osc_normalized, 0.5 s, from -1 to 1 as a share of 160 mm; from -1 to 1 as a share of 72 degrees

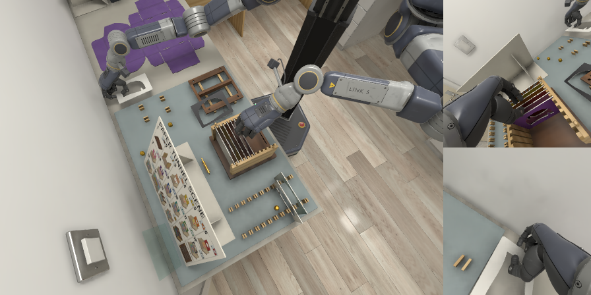R 521 -661 41, 5 7 -100, 83 -56 0, 12, tips 18 27 107, 18 64 108, 6 45 64, -10 42 58, -22 41 52. L 482 -83 202, 14 -10 -98, -78 60 -17, 11, tips 15 -34 124, 24 -60 125, 6 -60 125, -10 -40 66, -21 -39 59. Base. Camera 760 -16 813, -29 -16 -94, -47 88 -1

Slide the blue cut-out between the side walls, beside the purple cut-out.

[-0.074, 0.581, 0.297, 0.202, 0.168, -0.211, 1.00, 0.000, 0.000, 0.000, 0.000, 0.000, 0.000, 0.000, 0.000, 0.000, 0.000, 0.000, 0.000, 0.000, 0.000, 0.000, -0.200, -0.284, 0.255, 0.089, -0.262, -0.135, 0.61, 0.000, 0.012, 0.000, 0.000, -0.009, 0.000, 0.000, -0.009, 0.000, 0.000, 0.000, 0.000, 0.000, 0.000, 0.000, 0.000, 0.000, 0.000]
